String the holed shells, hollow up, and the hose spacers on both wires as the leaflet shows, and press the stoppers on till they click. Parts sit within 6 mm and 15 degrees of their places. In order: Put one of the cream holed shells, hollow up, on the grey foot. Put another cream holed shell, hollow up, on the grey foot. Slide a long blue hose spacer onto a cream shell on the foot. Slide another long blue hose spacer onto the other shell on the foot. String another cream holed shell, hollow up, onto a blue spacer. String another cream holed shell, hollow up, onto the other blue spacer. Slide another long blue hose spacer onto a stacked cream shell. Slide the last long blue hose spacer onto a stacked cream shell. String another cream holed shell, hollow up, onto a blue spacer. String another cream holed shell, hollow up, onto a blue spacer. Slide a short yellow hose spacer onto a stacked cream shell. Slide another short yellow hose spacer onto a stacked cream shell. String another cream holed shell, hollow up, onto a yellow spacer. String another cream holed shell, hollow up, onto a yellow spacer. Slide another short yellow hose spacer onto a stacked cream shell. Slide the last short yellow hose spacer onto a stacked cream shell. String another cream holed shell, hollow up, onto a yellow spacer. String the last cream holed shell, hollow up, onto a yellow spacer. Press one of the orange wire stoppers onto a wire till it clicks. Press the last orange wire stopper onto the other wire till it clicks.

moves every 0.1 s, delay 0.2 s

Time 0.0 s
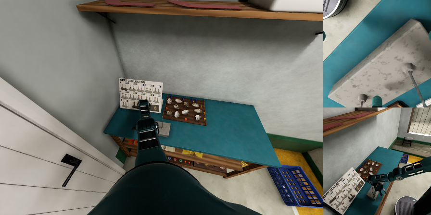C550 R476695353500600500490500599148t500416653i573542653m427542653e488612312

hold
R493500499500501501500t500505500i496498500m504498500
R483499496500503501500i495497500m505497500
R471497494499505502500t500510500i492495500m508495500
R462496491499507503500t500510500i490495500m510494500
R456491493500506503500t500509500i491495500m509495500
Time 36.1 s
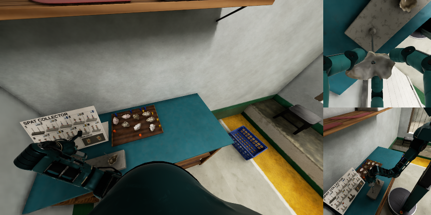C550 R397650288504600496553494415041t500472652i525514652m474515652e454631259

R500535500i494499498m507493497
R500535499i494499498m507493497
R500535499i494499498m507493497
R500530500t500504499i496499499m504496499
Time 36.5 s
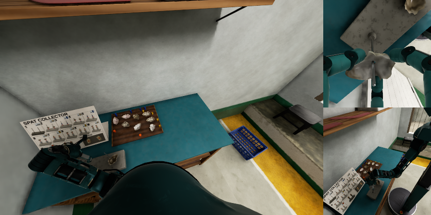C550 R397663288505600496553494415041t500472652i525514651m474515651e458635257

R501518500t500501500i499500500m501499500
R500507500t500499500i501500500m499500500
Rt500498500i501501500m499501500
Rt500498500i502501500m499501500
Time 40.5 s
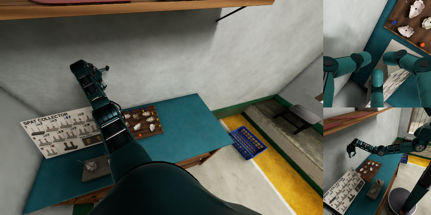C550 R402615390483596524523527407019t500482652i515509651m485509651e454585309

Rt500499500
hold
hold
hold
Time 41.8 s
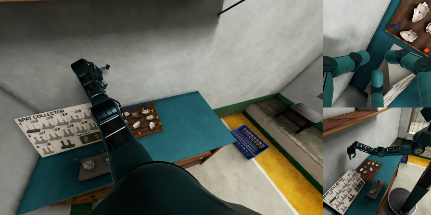C550 R402615392483595525522529407026t500479653i518510653m482511653e454580310

R500526501e501526499
R500523500e500524500
R501523500e500524500
R500523500e500524500
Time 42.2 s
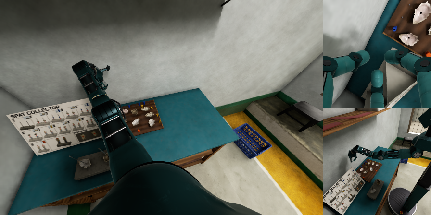C550 R402616392483595525522529407026t500479653i518510653m482511653e454581310

R500523500e500524500
R500522500e500524500
R500522500e500524500
R500522500e500523500
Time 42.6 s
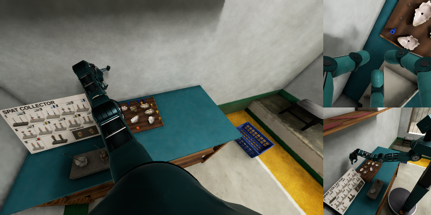C550 R402617392483595525522529407026t500479653i518510653m482511653e454581310

R500522500e500523500
R500523500e500524500
R500523500e500524500
R500522500e500523500
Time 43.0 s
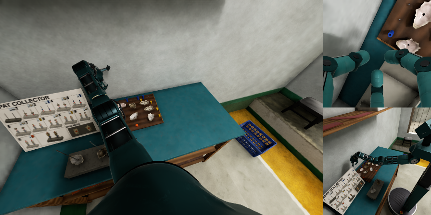C550 R402616392483595525522528407026t500479653i518510653m482511653e454581310

R500522500e500523500
R500523500e500524500
R500523500e500524500
R500523500e500524500
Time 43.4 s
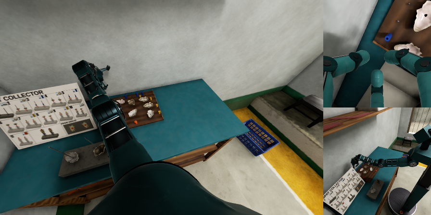C550 R402616392483595525522528407026t500479653i518510653m482511653e454581310

R500523501e500524500
R500523500e500524500
R500521500e500523500
R500519500e500522500
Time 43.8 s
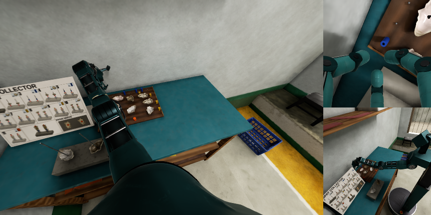C550 R402616392483595525522529407026t500479653i518510653m482511653e454581310

R500516500e500520500
R500511500e500513499
R500506500
hold
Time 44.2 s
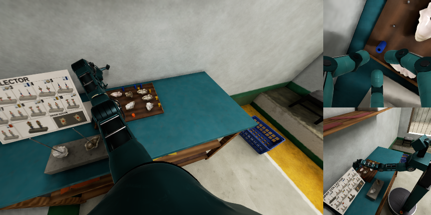C550 R402615392483595525522528407026t500479653i518510653m482511653e454581310

hold
hold
R500503501
R498509504501497500500
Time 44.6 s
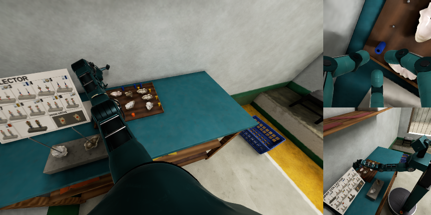C550 R402615392483595525522528407026t500479653i518510653m482511653e454582310

R497515506502495499500
R497517505502494499500
R497516503502494499500
R499517501501496499500
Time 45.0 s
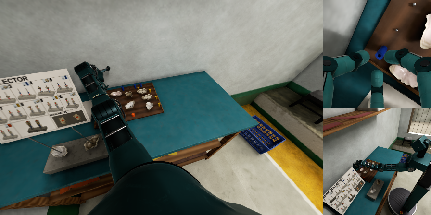C550 R401618393483595526526529408026t500479653i518510653m482511653e455581310

R500518500t500503500i497498500m503498500
R500515500500499500500t500505500i495497500m505497500
R500508500t500505500
R500503500t500505500i495497500m505497500
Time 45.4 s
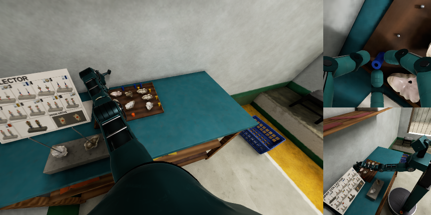C550 R401627394482595526532530410023t500480653i517510653m483510653e455583310

R500500500t500505500i495497500m505497500
R500496500t500505500i495497500m505497500
R500492500t500503498i495497497m504497497
R500486500t500508495i488493492m512493492
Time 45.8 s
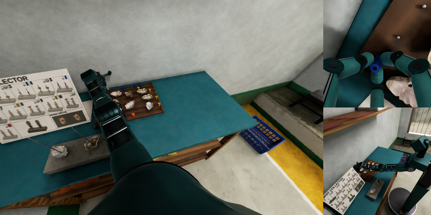C550 R401628394482595526532530410012t500486653i512507653m488507653e455584310

R500481500t500514492i481489487m519489487
R500477500t500515492i480488486m520488486
R500478500
R500485500t500513493
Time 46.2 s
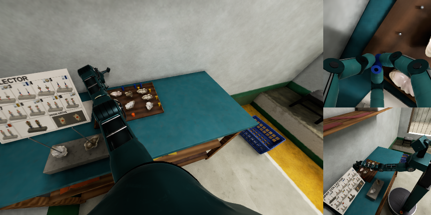C550 R401621394482595526532531410008t500488651i511506652m489506652e455582310

hold
hold
hold
hold
R501498499
